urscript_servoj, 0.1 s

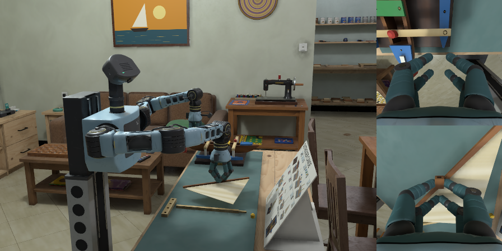R joints 94 2 -96 69 96 -87 85, 488 52 76, -1 -1 -100, 95 -31 0, 9, tips 19 -12 130, 19 13 130, -19 5 129, -19 -5 129. L joints 95 108 -78 123 -83 105 -75, 303 453 159, 0 1 -100, -3 -100 -1, 23, tips 19 20 131, 19 -19 132, -19 -19 131, -19 19 131. Torso joints 610. Base. Camera 690 -1534 687, -20 95 -23, 98 21 -2
servoj([1.6456, 0.0291, -1.6742, 1.2108, 1.6761, -1.5122, 1.4880]) # right
rq_move(234) # right
set_thumb([0.019, -0.012, 0.130]) # right
set_index([0.019, 0.013, 0.130]) # right
set_middle([-0.019, 0.005, 0.129]) # right
set_ring([-0.019, -0.005, 0.129]) # right
servoj([1.6630, 1.8812, -1.3638, 2.1538, -1.4402, 1.8367, -1.3128]) # left
rq_move(203) # left
set_thumb([0.019, 0.020, 0.131]) # left
set_index([0.019, -0.019, 0.132]) # left
set_middle([-0.019, -0.019, 0.131]) # left
set_ring([-0.019, 0.019, 0.131]) # left
set_torso([0.610])
set_base([0.000, 0.000, 0.0000])

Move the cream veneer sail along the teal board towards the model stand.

servoj([1.6196, -0.2505, -1.6706, 0.9175, 1.6744, -1.5125, 1.2494]) # right
rq_move(255) # right
set_thumb([0.019, 0.011, 0.118]) # right
set_index([0.019, -0.022, 0.108]) # right
set_middle([-0.019, -0.026, 0.105]) # right
set_ring([-0.019, 0.027, 0.105]) # right
servoj([1.6778, 1.8788, -1.3712, 2.1529, -1.4393, 1.8436, -1.3111]) # left
set_torso([0.609])
